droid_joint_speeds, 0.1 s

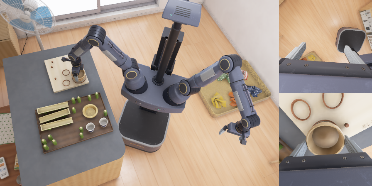R joints 63 19 -27 110 14 33 -20, 87 -573 68, 0 0 -100, -98 -20 0, 99. L joints 40 2 0 95 -16 71 -36, 306 497 275, 0 0 -100, 0 -100 0, 110. Torso joints 535. Camera 938 -37 1509, -51 -4 -86, -27 95 12

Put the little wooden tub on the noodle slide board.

[0.02, 0.04, 0.03, 0.01, 0.04, -0.05, -0.03, 0.19, 0.00, 0.00, 0.00, 0.00, 0.00, 0.00, 0.00, 0.00, 0.000]
